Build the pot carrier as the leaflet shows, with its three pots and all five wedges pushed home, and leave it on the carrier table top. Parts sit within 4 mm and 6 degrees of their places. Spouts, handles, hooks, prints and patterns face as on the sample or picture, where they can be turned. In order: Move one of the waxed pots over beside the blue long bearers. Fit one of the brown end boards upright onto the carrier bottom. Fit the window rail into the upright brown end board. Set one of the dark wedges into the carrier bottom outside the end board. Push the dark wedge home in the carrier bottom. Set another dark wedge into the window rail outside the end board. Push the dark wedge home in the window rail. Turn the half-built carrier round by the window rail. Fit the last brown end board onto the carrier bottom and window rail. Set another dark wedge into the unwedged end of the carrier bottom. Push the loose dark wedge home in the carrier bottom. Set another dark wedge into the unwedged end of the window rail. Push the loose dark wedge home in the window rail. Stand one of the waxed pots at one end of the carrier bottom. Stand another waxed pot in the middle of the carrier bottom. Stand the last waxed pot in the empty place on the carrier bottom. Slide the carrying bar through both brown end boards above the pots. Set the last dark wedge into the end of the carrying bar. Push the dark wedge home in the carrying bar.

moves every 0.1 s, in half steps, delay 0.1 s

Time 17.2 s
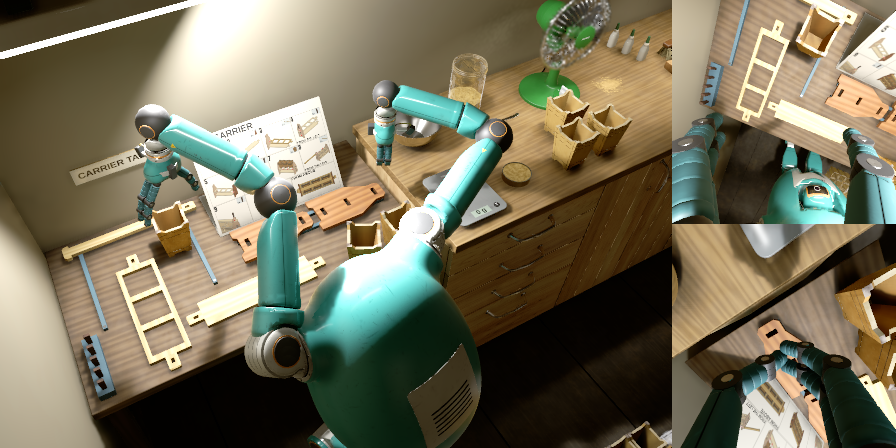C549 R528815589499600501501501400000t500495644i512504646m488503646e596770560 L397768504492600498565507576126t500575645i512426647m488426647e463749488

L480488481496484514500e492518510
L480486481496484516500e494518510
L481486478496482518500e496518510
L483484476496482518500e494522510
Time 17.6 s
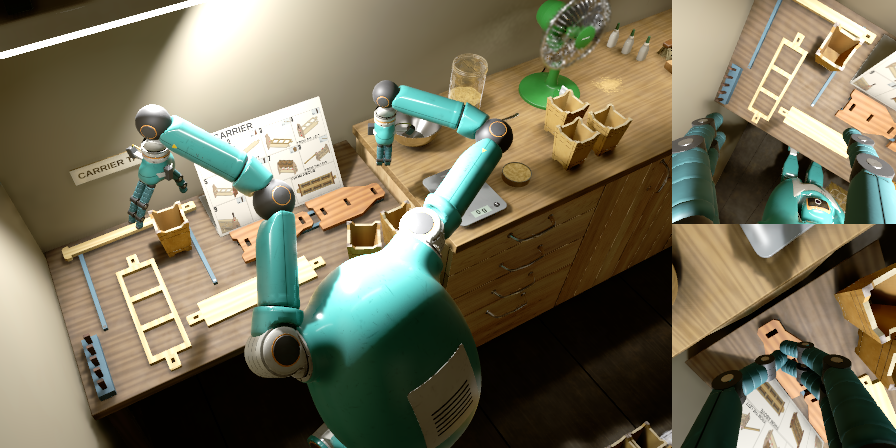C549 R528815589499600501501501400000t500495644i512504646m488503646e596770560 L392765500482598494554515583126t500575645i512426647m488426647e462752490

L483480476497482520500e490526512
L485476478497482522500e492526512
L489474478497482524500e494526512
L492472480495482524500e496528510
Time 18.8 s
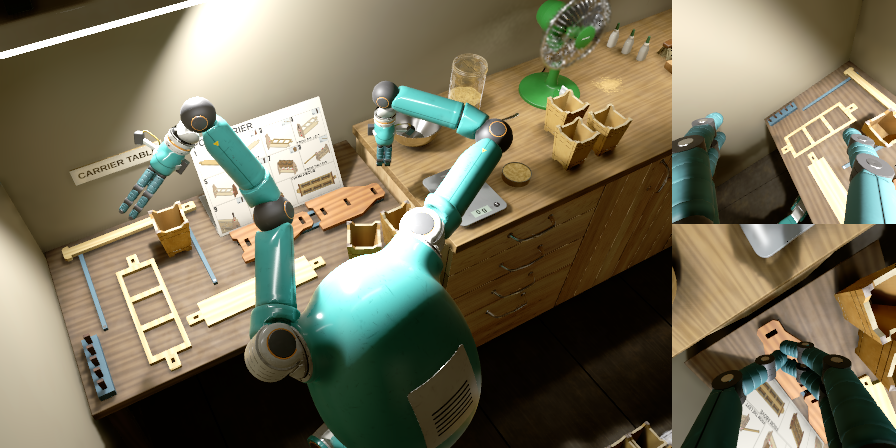C549 R528815589499600501501501400000t500495644i512504646m488503646e596770560 L390746488435571472502539592126t500575645i512426647m488426647e459773497

L540468513495494538500e500548508
L548466517497496538500e502544506
L553474523497498538500e504546506
L551476527497502538500e498546504
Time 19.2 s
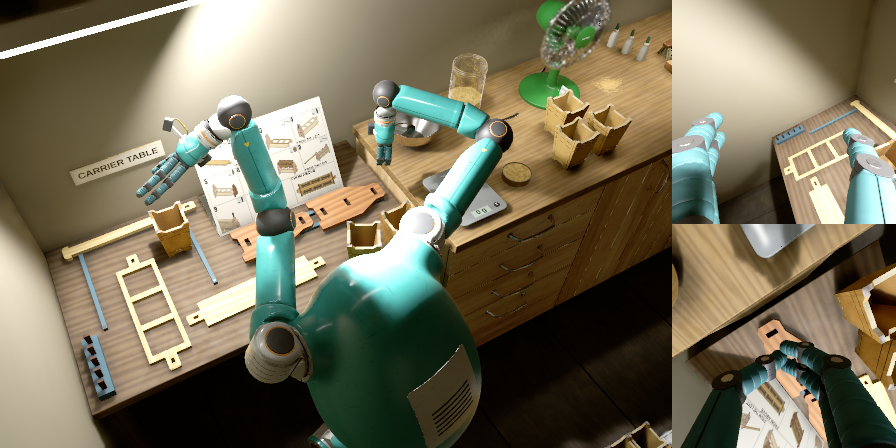C549 R528815589499600501501501400000t500495644i512504646m488503646e596769560 L399737491419549466485539591126t500575645i512426647m488426647e460782499

L541470531495508538500e482542500
L521466535493518536500e460532497
L497462544487526534500e438522494
L483462550481530534500e422516488
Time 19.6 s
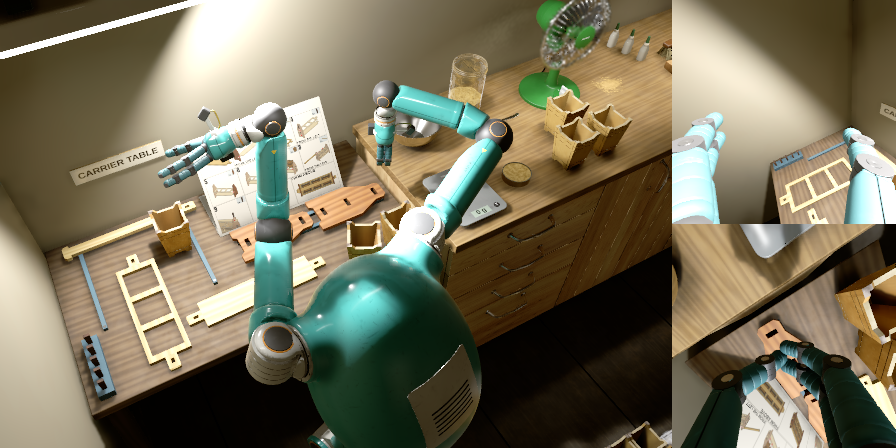C549 R528815589499600501501501400000t500495644i512504646m488503646e596770560 L407730498407522471481537591126t500575645i512426647m488426647e456790499

L479468559473532533500e416514482
L486476564465532531500e415512476
L490492572457530529500e417514472
L492508578453528527500e421514468
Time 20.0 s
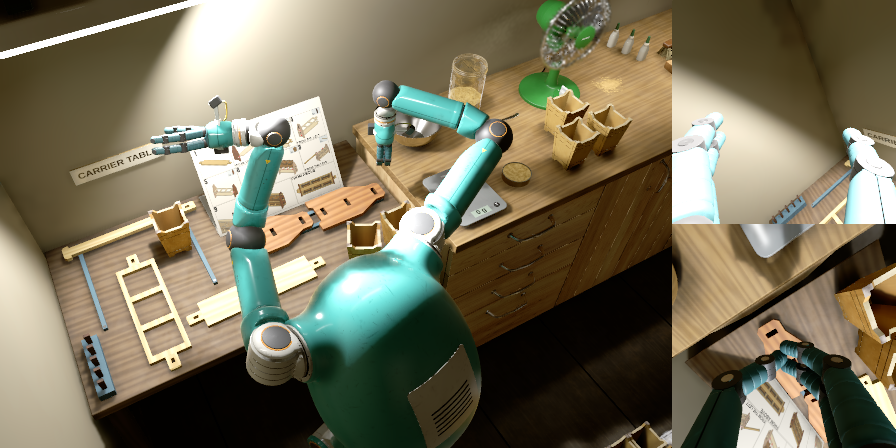C549 R528815589499600501501501400000t500495644i512504646m488503646e596770560 L404722511400494492490551586126t500575645i512426647m488426647e438794495

L492522580449528523500e425510464
L492528572446530517500e431504462
L493528558448530511500e439494464
L497524544450528507500e447486465
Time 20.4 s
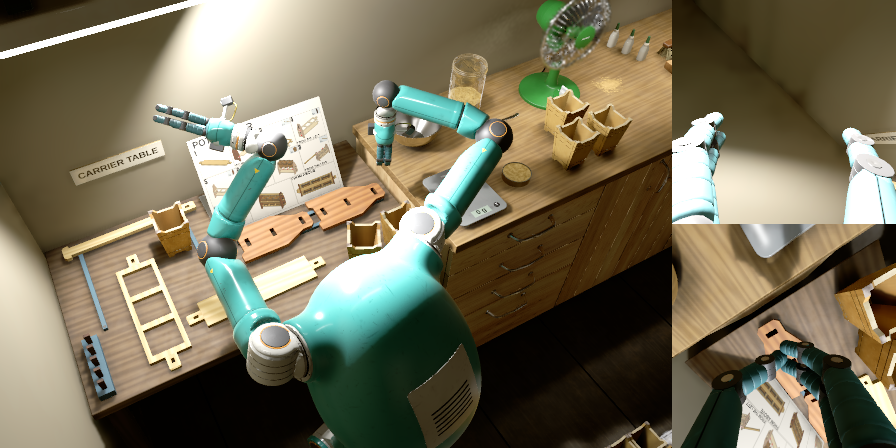C549 R528815589499600501501501400000t500495644i512504646m488503646e596770560 L403725528404478518494578562126t500575645i512426647m488426647e422796488

L503518532452528505500e451478465
L509514522452530505500e455474465
L512518516452530507500e459476465
L516520512454528509500e463476465
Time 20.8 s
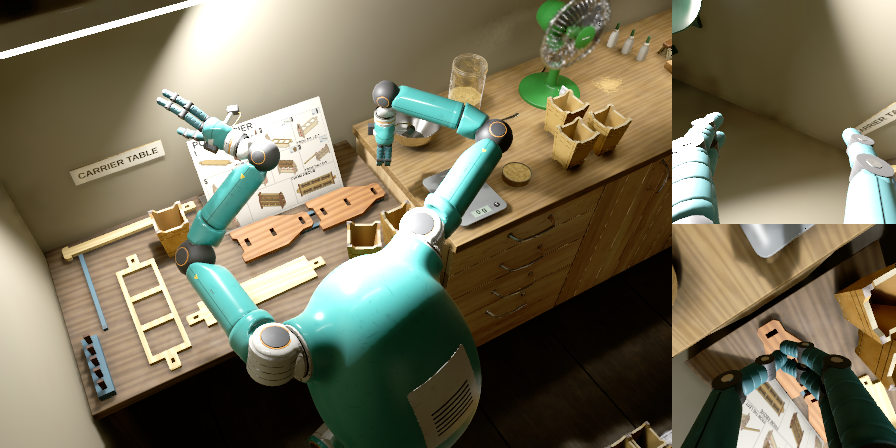C549 R528815589499600501501501400000t500495644i512504646m488503646e596770560 L403730537412484544498595530126t500575645i512426647m488426647e411792481

L518524510454528509500e467474465
L522530507454528511500e469476465
L524536511456530511500e471480465
L527546521458532511500e473486467
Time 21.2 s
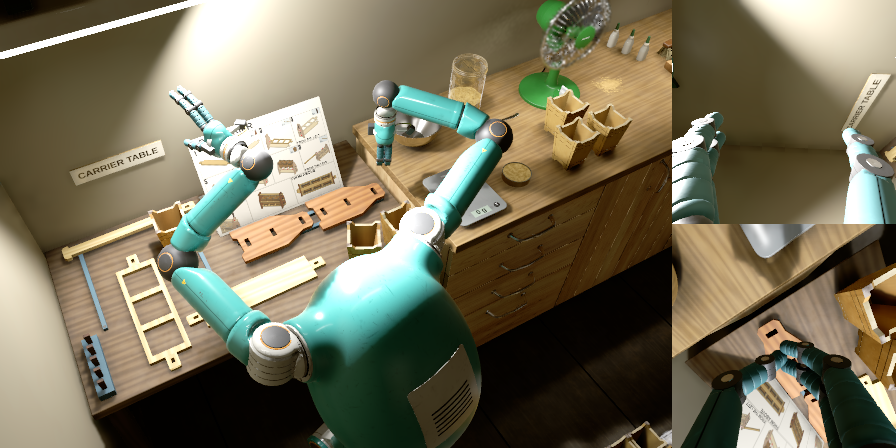C549 R528815589499600501501501400000t500495644i512504646m488503646e596770560 L408736540424496565493600497126t500575645i512426647m488426647e404786473

L531552529462536511500e475484465
L537562539466538507500e477492469
L541566545470542501500e479496471
L543576547474544495500e481502472
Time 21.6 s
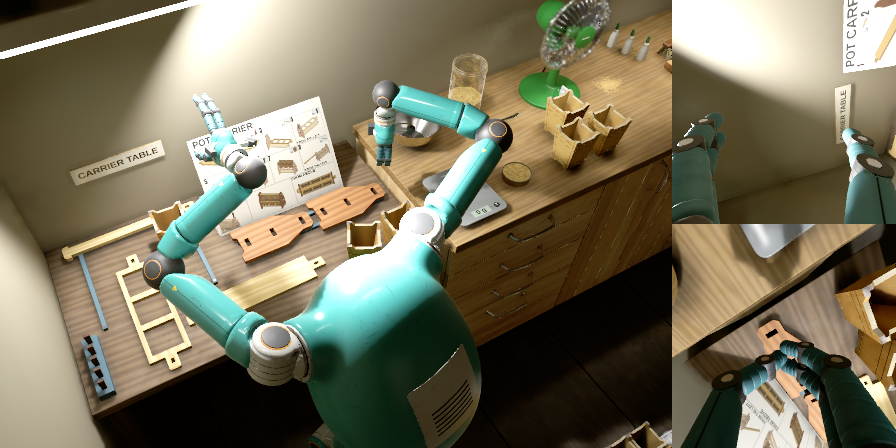C549 R528815589499600501501501400000t500495644i512504646m488503646e596770560 L415747546442511581480594472126t500575645i512426647m488426647e398784466

L543576543478542489500e481504472
L545574535482540484500e483502472
L543570525484536480500e485508476
L540564517485532478500e485508476
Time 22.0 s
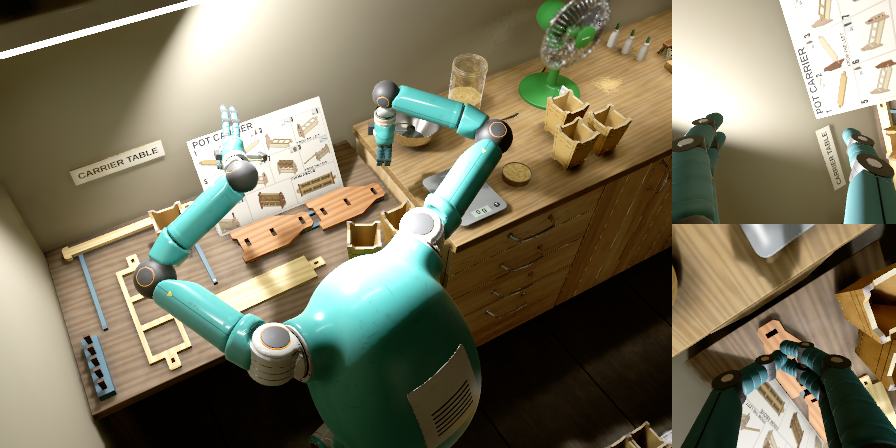C549 R528815589499600501501501400000t500495644i512504646m488503646e596770560 L426764556471529591475590463126t500575645i512426647m488426647e394784460

L536558511487528478500e487504478
L534550505489526476500e487502476
L532542501491522476500e489500478
L526536499491518476500e492502482
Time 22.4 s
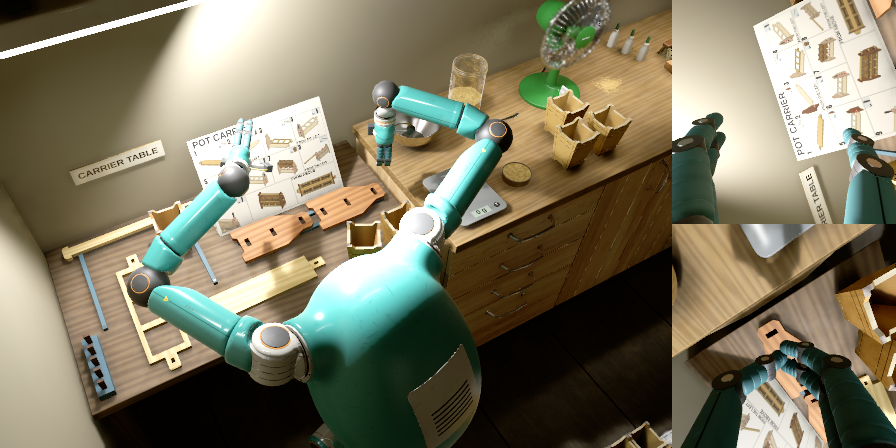C549 R528815589499600501501501400000t500495644i512504646m488503646e596770560 L435777559496541591481589459126t500575645i512426647m488426647e391785455

L524532499493516478500e492506484
L520526500495514478500e494504486
L516520498496510480500e494502486
L514514496496508482500e496500490
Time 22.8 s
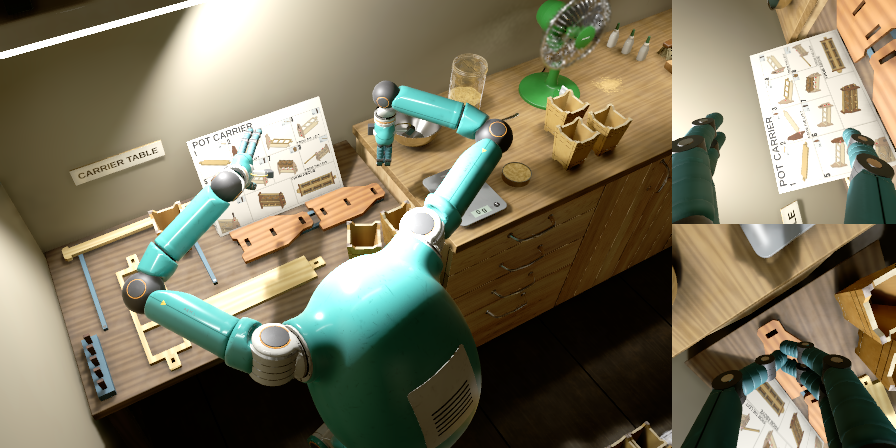C549 R528815589499600501501501400000t500495644i512504646m488503646e596770560 L440784558515544588491590456126t500575645i512426647m488426647e390786452

L510514496496508486500e496500490
L508510498498506488500e496500490
L506506498500504490500e498500494
L504506498500502492500
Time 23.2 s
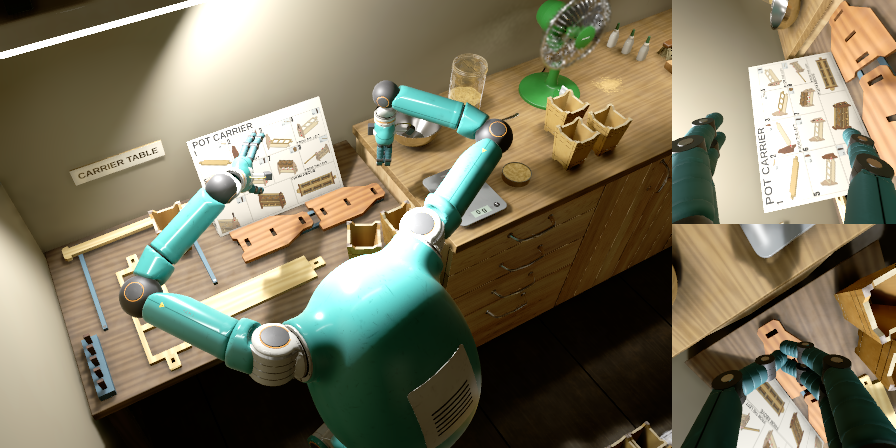C549 R528815589499600501501501400000t500495644i512504646m488503646e596770560 L443787558525545586499589454126t500575645i512426647m488426647e389786449

R500500500 L504502500500502494500
L502500500
hold
hold
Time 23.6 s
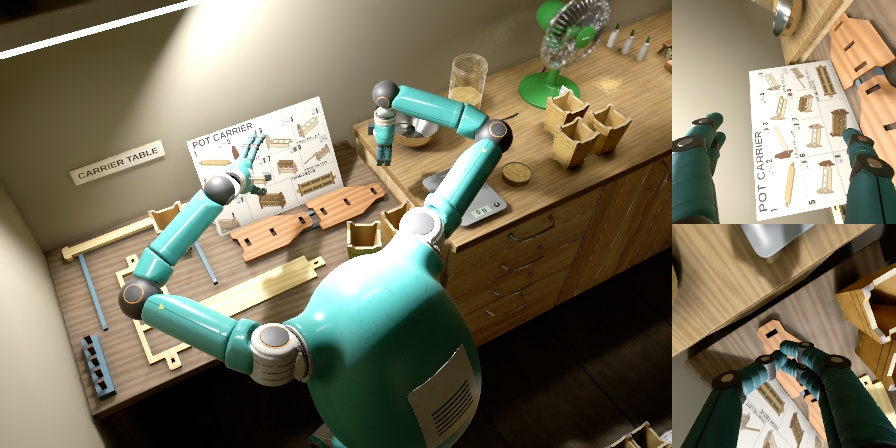C549 R528815589499600501501501400000t500495644i512504646m488503646e596770560 L444788557528544586502589454126t500575645i512426647m488426647e388787449

L502500500
L508500504498502504500
L520502509494506508500
L534504513490512514500
L550508517487516520500e527482551
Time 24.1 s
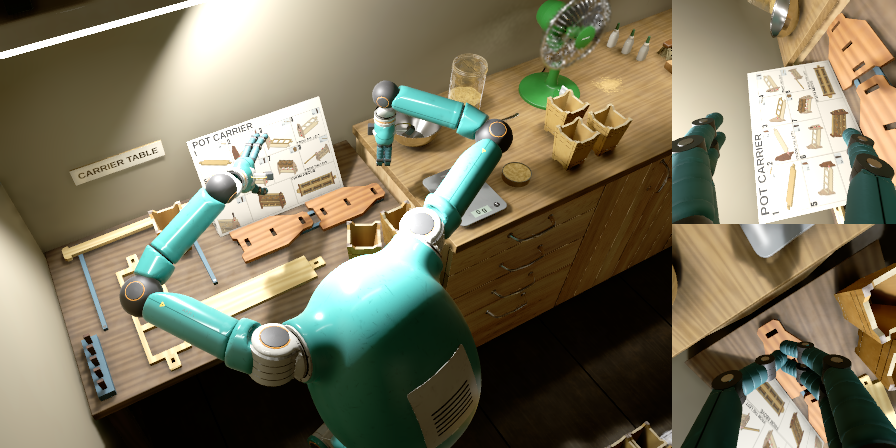C549 R528815589499600501501501400000t500495644i512504646m488503646e596770560 L446788558528546584499588452126t500575645i512426647m488426647e389785451

L566510516483522526500e540480567
L582512512479530531500e550478575
L594514502477536537500e562474580
L606516491475542541500e574466580
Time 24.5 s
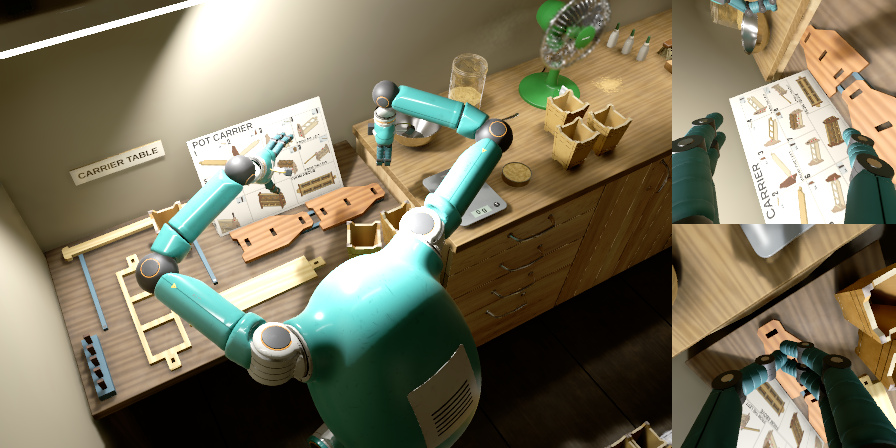C549 R528815589499600501501501400000t500495644i512504646m488503646e596770560 L460791561531561573474579444126t500575645i512426647m488426647e398781465

L614516481473548543500e586460578
L615520467471554543500e596460574
L611522455469558543500e600464566
L603518445471558543500e603466553
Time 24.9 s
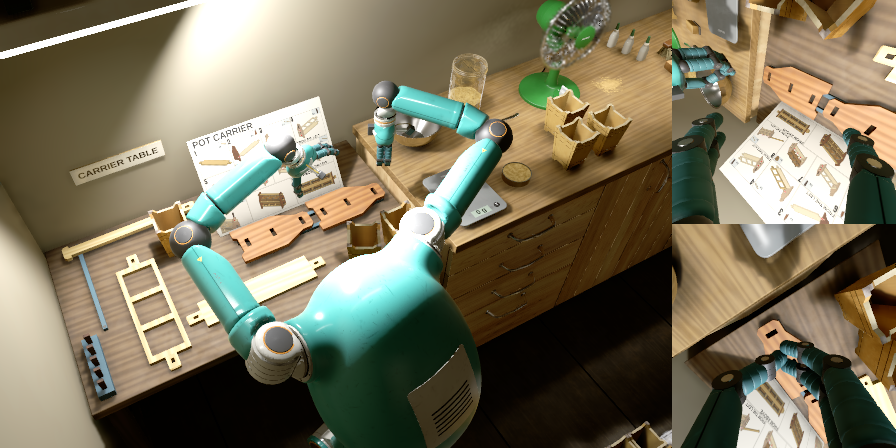C549 R528815589499600501501501400000t500495644i512504646m488503646e596770560 L484795556529583547433553448126t500575645i512426647m488426647e416773481

L593520440471556539500
L581516440471554535500
L567514442473548531500
L553512449477540525500
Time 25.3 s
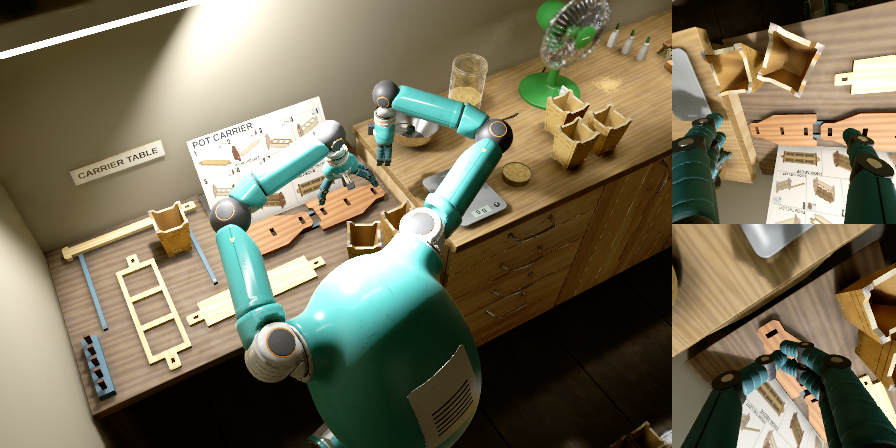C549 R528815589499600501501501400000t500495644i512504646m488503646e596770560 L504800543515597517405519475126t500575645i512426647m488426647e438767491

L539510459482532518500
L525506471486522512500
L514502484492512508500
hold
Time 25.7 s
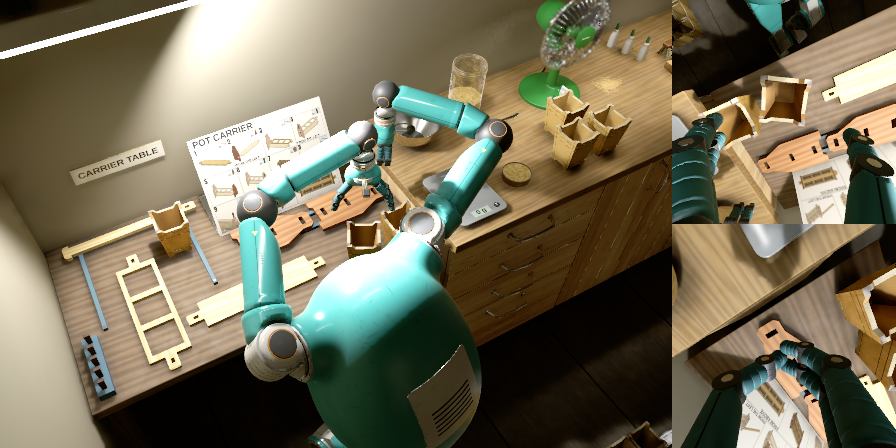C549 R528815589499600501501501400000t500495644i512504646m488503646e596770560 L513802533501600501400501498126t500575645i512426647m488426647e452765494

hold
hold
hold
L500518500t500495500i500505500m500505500e494498498
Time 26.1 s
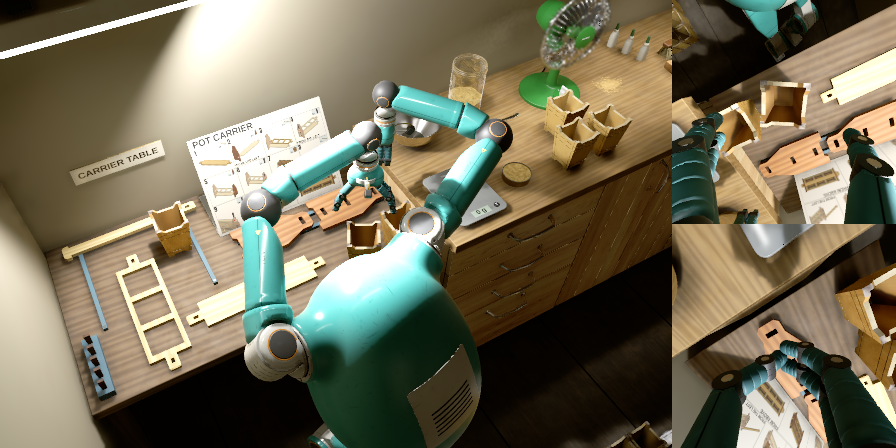C549 R528815589499600501501501400000t500495644i512504646m488503646e596770560 L513802533500600500400500500126t500575645i512426647m488426647e453764494

L500536500t500488500i500512500m500512500e488498496
L500544498500500498500t500488500i500512500m500512500e488504500
L500546498t500493502i500505501m500505501
L498542500t500502500i500501500m500501500
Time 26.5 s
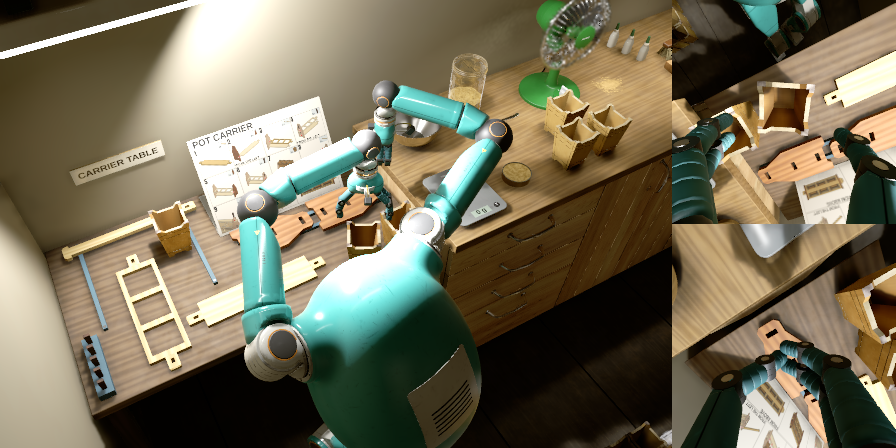C549 R528815589499600501501501400000t500495644i512504646m488503646e596770560 L513810532500600500400500500109t500564646i512438647m488438647e451765494

L500534502t500501499i500501499m500501499
L500526500i500502499m500502499
L500522498t500497500i500501500m500501500
L500512500t500484502i500511502m500511502
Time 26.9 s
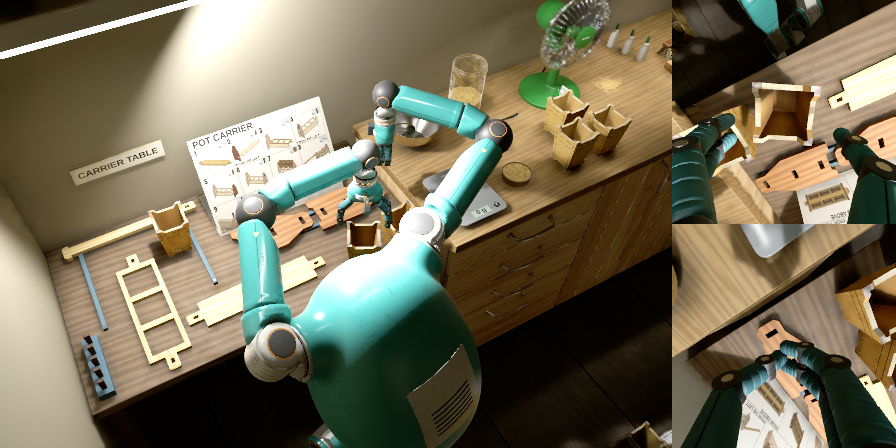C549 R528815589499600501501501400000t500495644i512504646m488503646e596770560 L513817532501600500400501500108t500564646i512439647m488439647e449769495

Lt500498500i500499500m500499500
Lt500502499i500498499m500498499
Li500495499m500495499
L500502498
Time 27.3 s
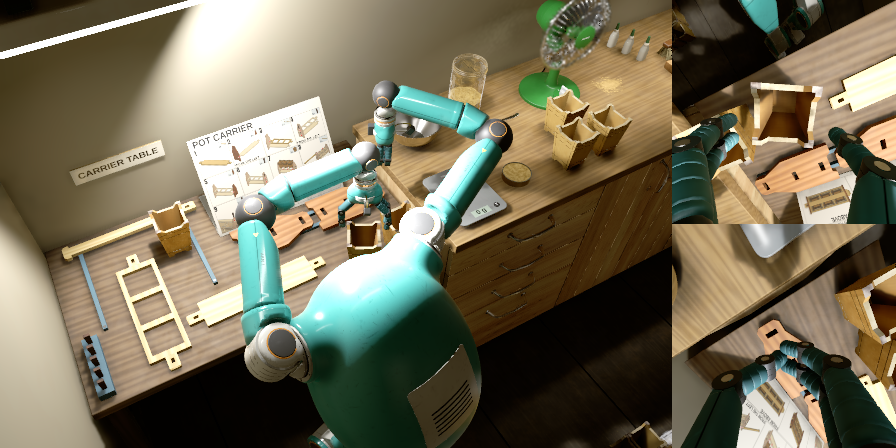C549 R528815589499600501501501400000t500495644i512504646m488503646e596770560 L513818533501600500400501500103t500560646i512440647m488440647e449770495

L498508494504502502500
L498516492508502502500
L498526494
L498534498
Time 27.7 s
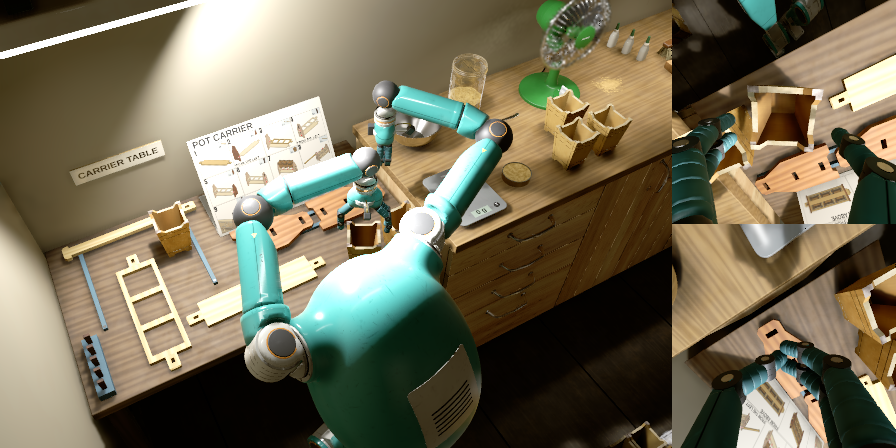C549 R528815589499600501501501400000t500495644i512504646m488503646e596770560 L513820531500600504400500501106t500562645i512439647m488439647e448770495

L500536500
L502536500
L500534500
L500530500
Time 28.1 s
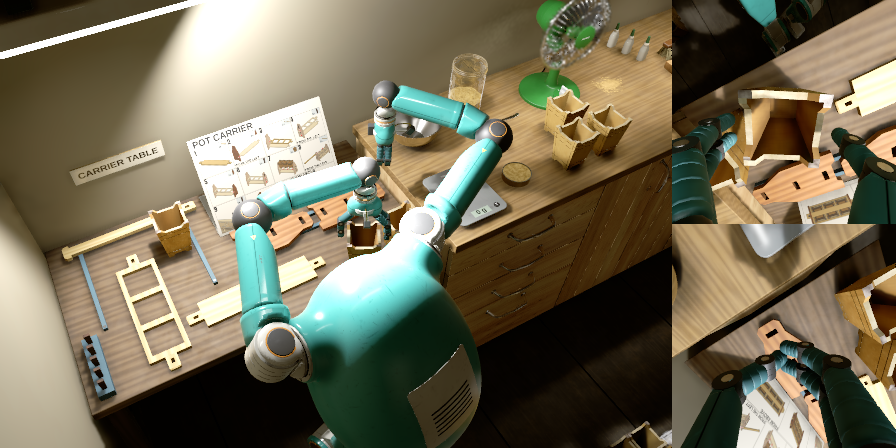C549 R528815589499600501501501400000t500495644i512504646m488503646e596770560 L513828531500600504400500501106t500562645i512439647m488439647e447774496

L500522500
L500514500
hold
hold
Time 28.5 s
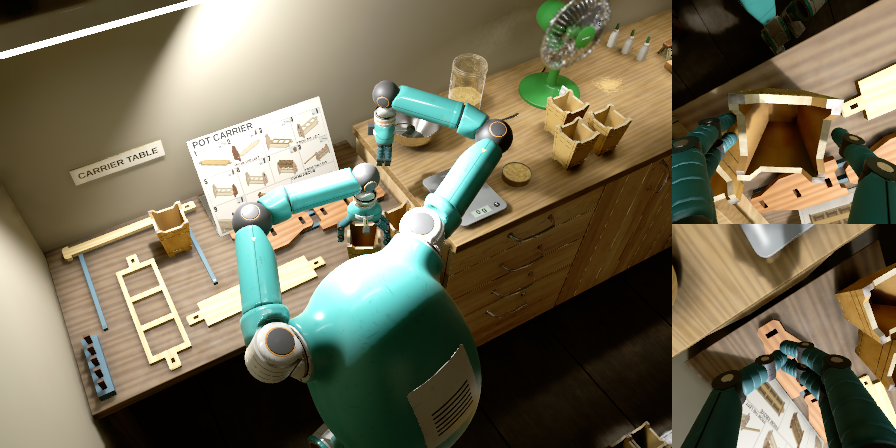C549 R528815589499600501501501400000t500495644i512504646m488503646e596770560 L513833531500600504400500501106t500562645i512439647m488439647e446777496

hold
Lt500493500i500505500m500505500
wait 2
Lt500498500i500505500m500505500
Li500505500m500505500
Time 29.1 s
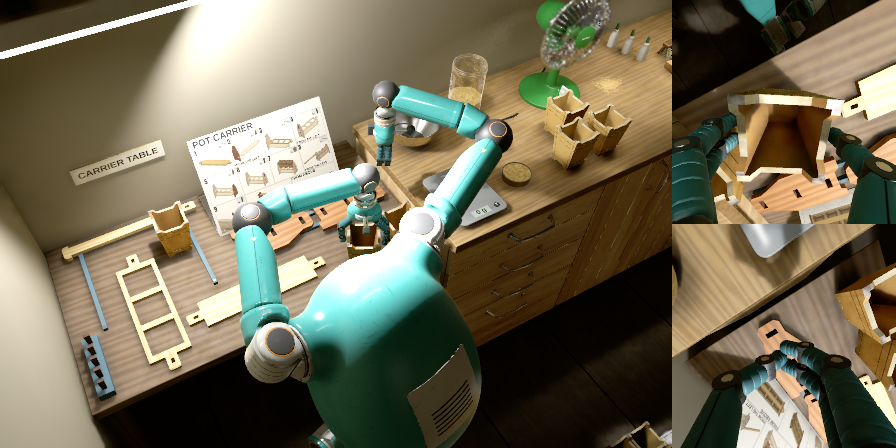C549 R528815589499600501501501400000t500495644i512504646m488503646e596770560 L513833531500600504400500501095t500556645i512444647m488444647e446777496

Lt500499500i500505500m500505500
Lt500498500i500505500m500505500
Lt500497500i500505500m500505500
Lt500497500i500505500m500505500
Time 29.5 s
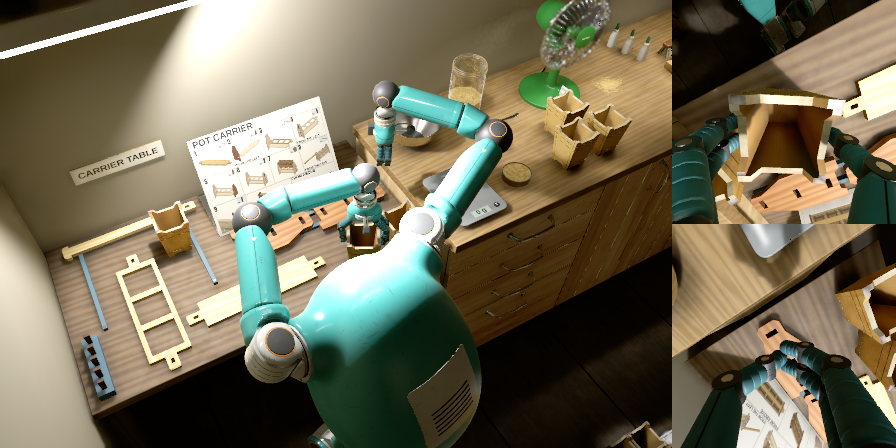C549 R528815589499600501501501400000t500495644i512504646m488503646e596770560 L513833531500600504400500501088t500554645i512449647m488449647e446777496

Lt500501500i500501500m500501500
Lt500494500i500505500m500505500
Lt500486500i500510500m500510500
Lt500481500i500514500m500514500
Lt500483500
Lt500482499i500516499m500516499
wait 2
L500484500
L500466500
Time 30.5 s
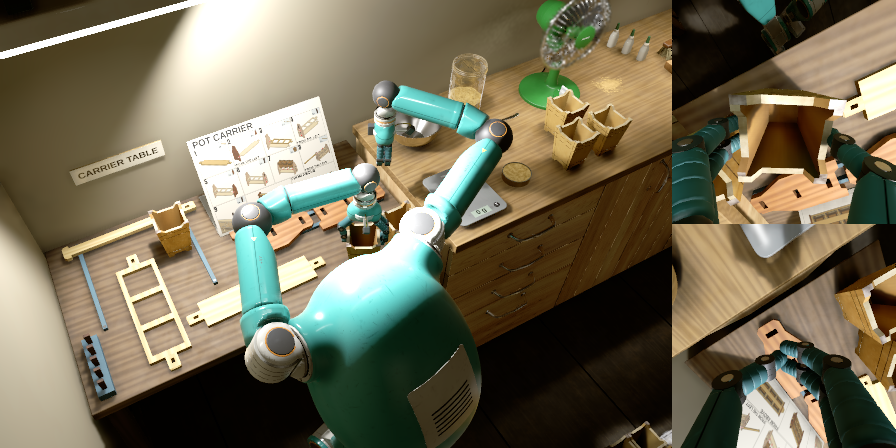C549 R528815589499600501501501400000t500495644i512504646m488503646e596770560 L513833531500600504400500501083t500552645i512451646m488451646e446777496

L496442500e500464494
L484428500500498500500e496454488
L450436497500492500500
L420454494500488500500
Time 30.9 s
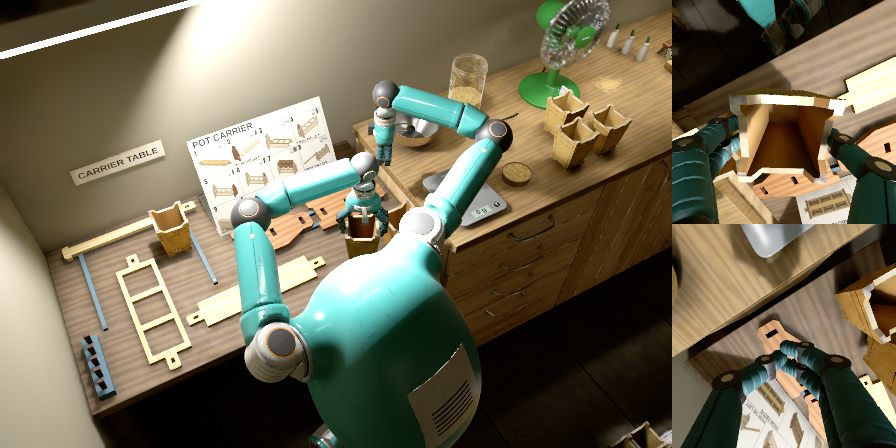C549 R528815589499600501501501400000t500495644i512504646m488503646e596770560 L511822531500600504400500500083t500552645i512451646m488451646e446771495

L400472495500486500500
L394484493500488500500
L394494493500488500500
L394498493498488500500
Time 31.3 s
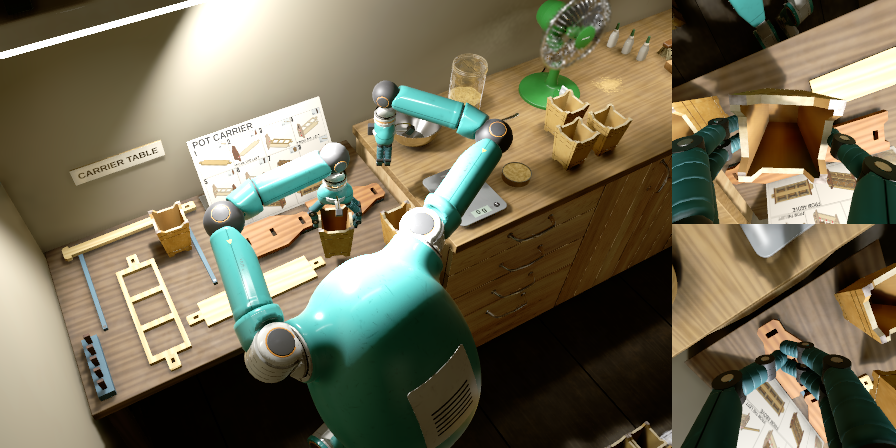C549 R528815589499600501501501400000t500495644i512504646m488503646e596770560 L491815530500600504400500491083t500552645i512451646m488451646e429769488

L394498493498488500500e429504454
L394498493500488500500e433502450
L394498495500488500500e439506450
L394498495500488500500e445508449
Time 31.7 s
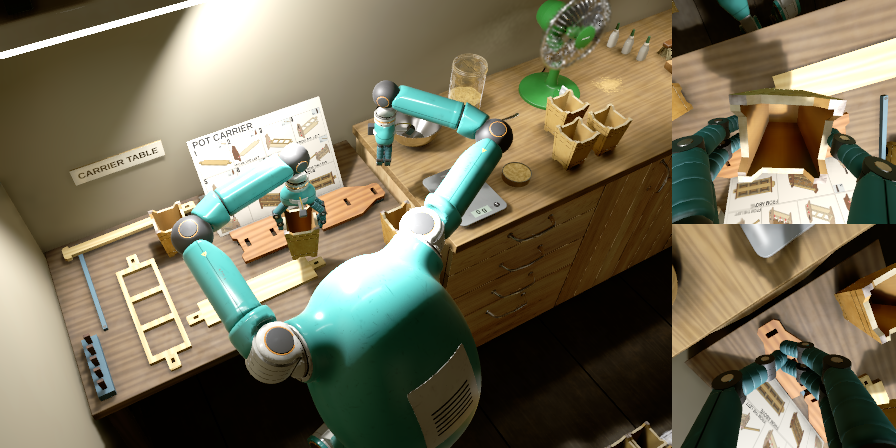C549 R528815589499600501501501400000t500495644i512504646m488503646e596770560 L468814529500600504402501482083t500552645i512451646m488451646e413771478

L394496495500488500500
L394496493500488500500
L394496493500488500500
L396494495500490500500
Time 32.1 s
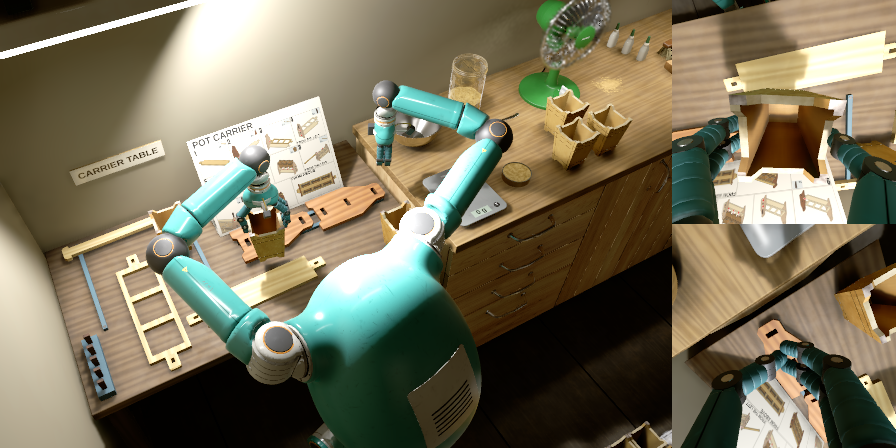C549 R528815589499600501501501400000t500495644i512504646m488503646e596770560 L444814528500600504404501473083t500552645i512451646m488451646e401773467

L396494495500490500500
L394496493500488500500
L394496493500488500500e479496461
L394498495500488500500
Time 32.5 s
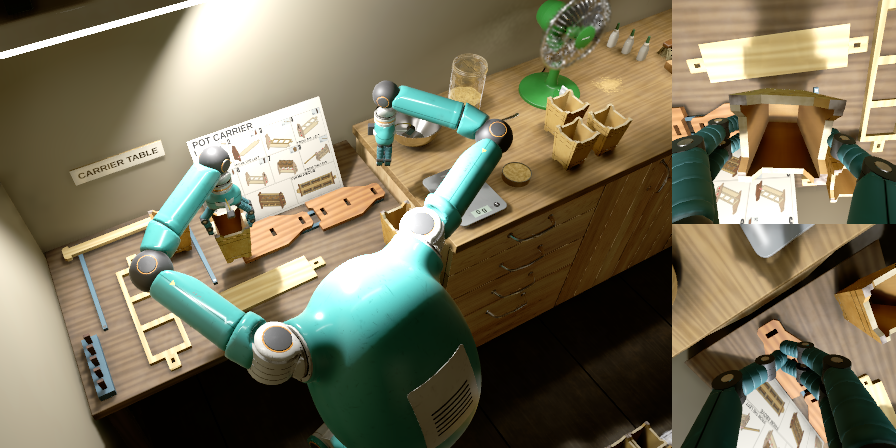C549 R528815589499600501501501400000t500495644i512504646m488503646e596770560 L421813526500600504406502465083t500552645i512451646m488451646e394775458

L396500495500488500500
L400508495500486500500
L412520494500488502500
L430534496500490502500
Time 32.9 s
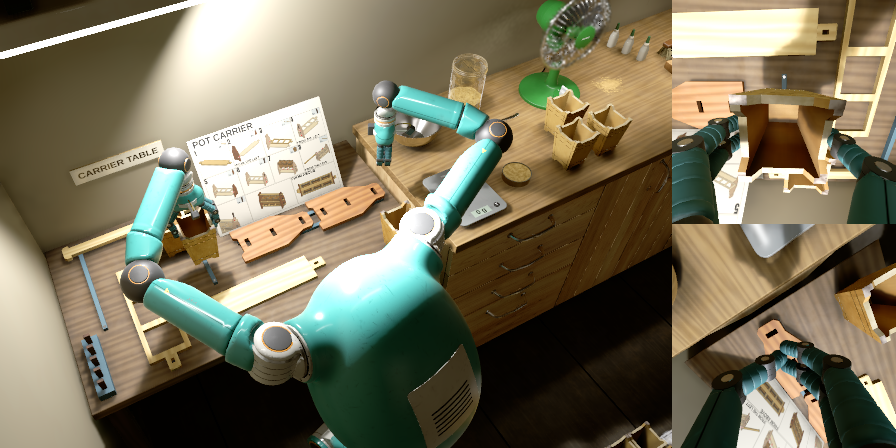C549 R528815589499600501501501400000t500495644i512504646m488503646e596770560 L398813525501600504410502456083t500552645i512451646m488451646e391775452

L458544497500492500500
L482546498
L496540500
L500530500
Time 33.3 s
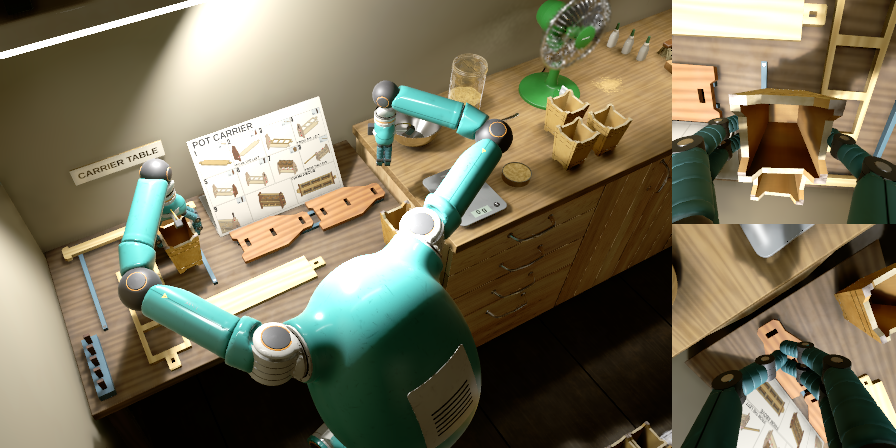C549 R528815589499600501501501400000t500495644i512504646m488503646e596770560 L387822524500600503413502451083t500552645i512451646m488451646e390780450

L502516500
hold
hold
L502510500500500502500
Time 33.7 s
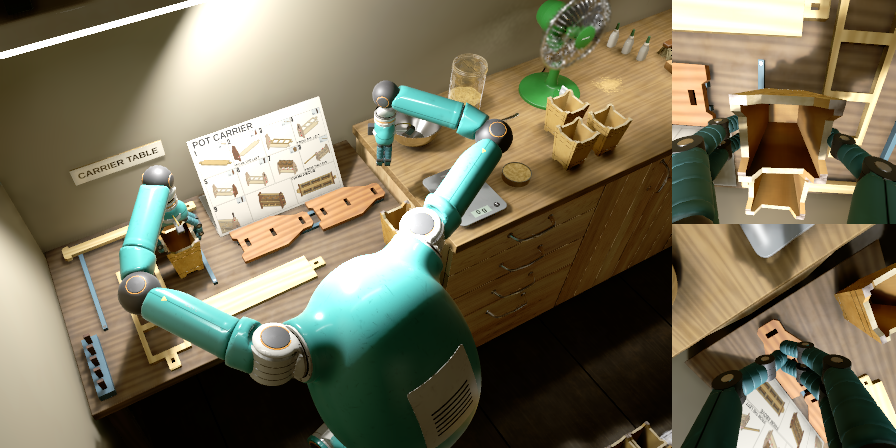C549 R528815589499600501501501400000t500495644i512504646m488503646e596770560 L387826525500600503413502451083t500552645i512451646m488451646e389782449

L504524498500498504500
L502526498
L500520498e498502494
L502514500
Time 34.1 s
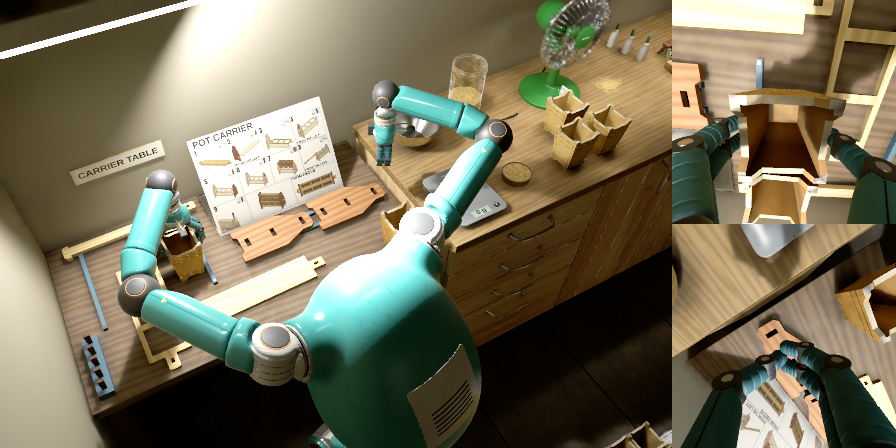C549 R528815589499600501501501400000t500495644i512504646m488503646e596770560 L388830524498600503413500450083t500552645i512451646m488451646e388784449

L502510500
L500506500
hold
hold
R482500482500496500500t500496502i500504502m500504501 L500504500t500491500i500508500m500508500
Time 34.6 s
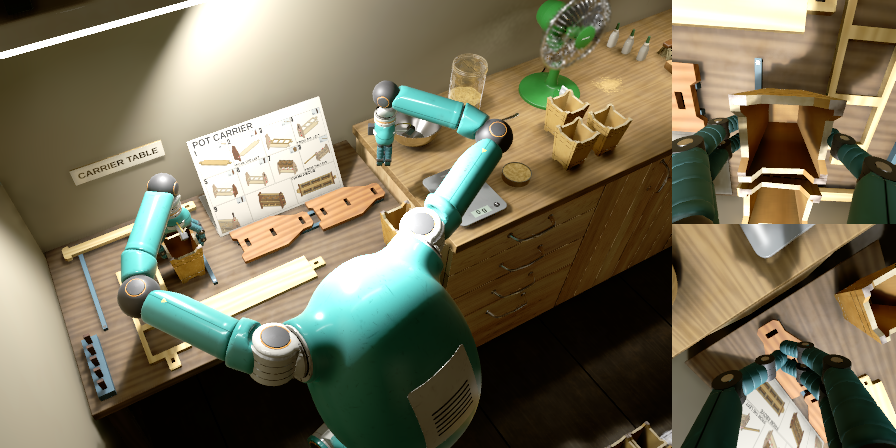C549 R528815589499600501501501400000t500495644i512504646m488503646e596770560 L388832524498600504413500451083t500552645i512451646m488451646e388784448

R459502465500492500500t500475505i500525504m500525504 Lt500500501i500500501m500500501
R439510446500488500500t500453503i500548502m500545503 L500504500500500500500t500501500i500498500m500498500
R422520432500488500500t500452499i500550499m500547500 L498500500t500502500i500497500m500497500
R414526424498488500500t500466496i500534497m500534497e435492536 L498480500t500503500i500497500m500497500
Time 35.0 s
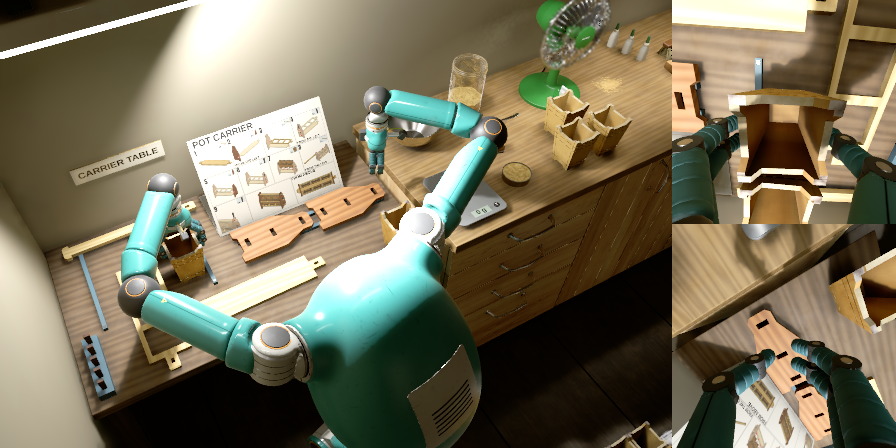C549 R520816582499600501506501400034t500473649i512525650m488523650e591770563 L388833524498600503413500451087t500553645i512450647m488449647e388785449

R412526420498488500500i500518497m500521496 L500460500t500507500i500492500m500492500
R412522418500488500500 L502454500t500508500i500491500m500491500
R410524418500488500500t500498500i500503499 L500460500
R408522418498488502500 L500468500
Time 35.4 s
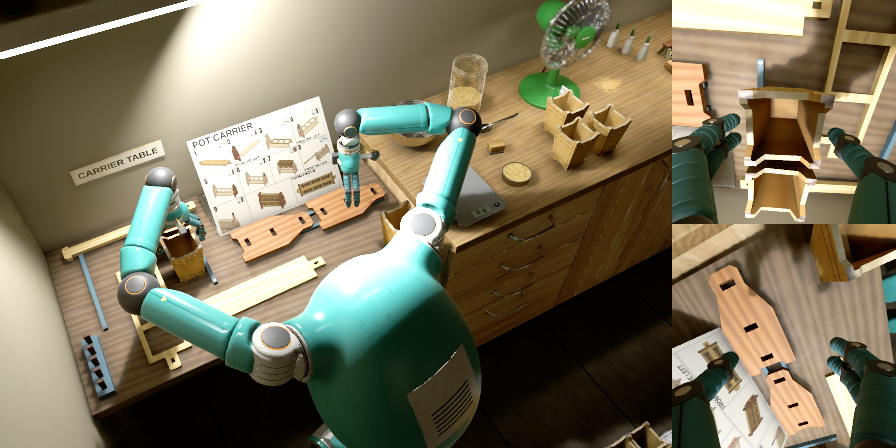C549 R501822565500600500515500401102t500440645i512559647m488558647e575768572 L388826524498600504413500450100t500560645i512443647m488442647e389782449

R410520418498488502500e384492517 L500476500
R410516418500488500500 L502486500
R408514418500488500500
R408514418498486502500 L500500500
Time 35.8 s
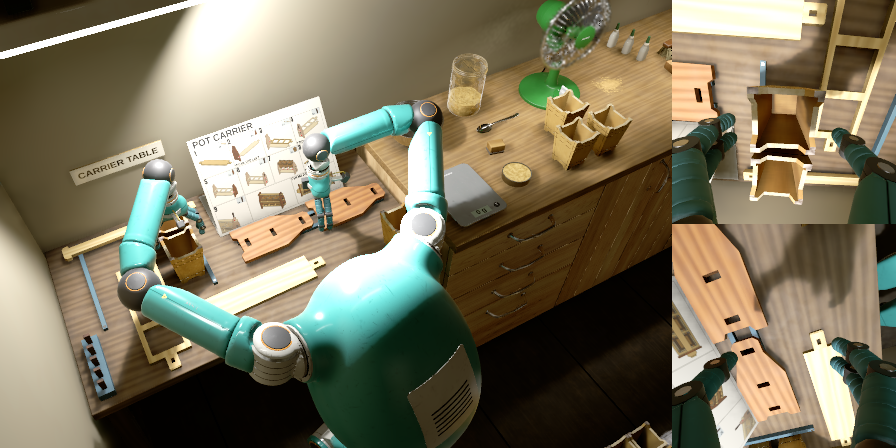C549 R481826548500600500524500403104t500439646i512560647m488560646e549767576 L388821524498600503413500451106t500562645i512439647m488439647e390779450

R410514418500486502500e375502477
R410512418500488500500e377498465
R410510416498488500500e385500457
R410512416498488502500e389504447
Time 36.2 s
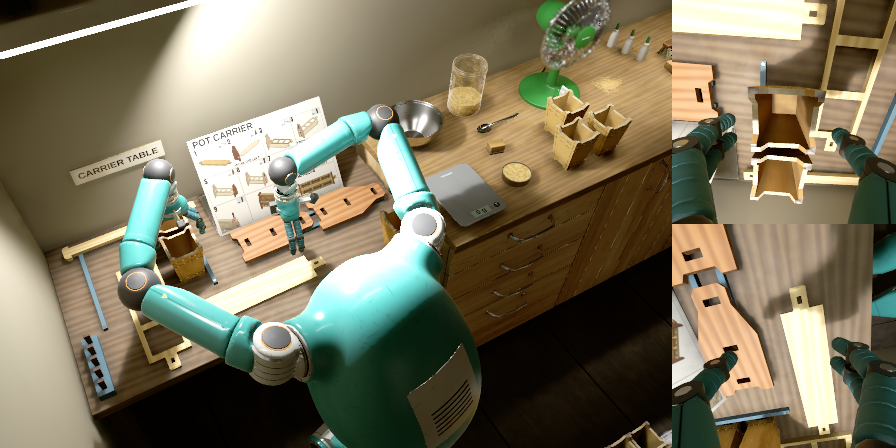C549 R461829530500600500533500406104t500439646i512560647m488560646e521767572 L388821524498600504413500451106t500562645i512439647m488439647e390779450

R412514420500488502500e399508443
R416516426500488502500e404512436
R426524432500488500500e420516440
R439530444500490502500
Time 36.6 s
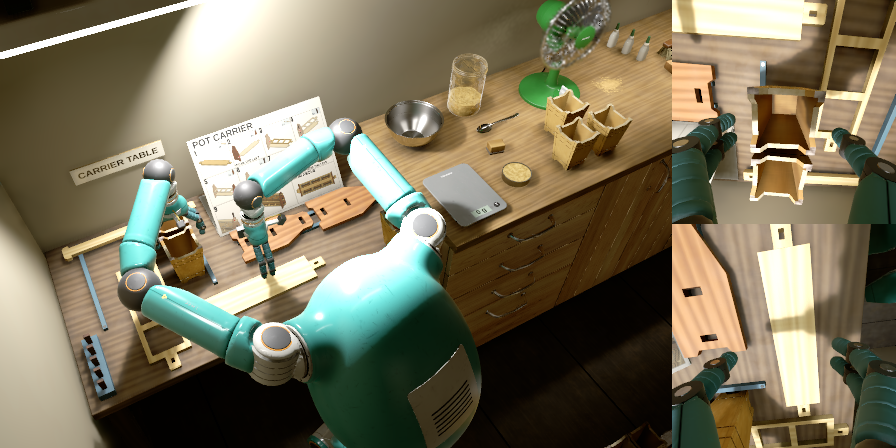C549 R441832513501600500542500409104t500439646i512560647m488560646e498769560 L388821524498600503413500450106t500562645i512439647m488439647e390779450

R455542457500492502500
R471542475500494502500
R488542490500496500500
R498538498
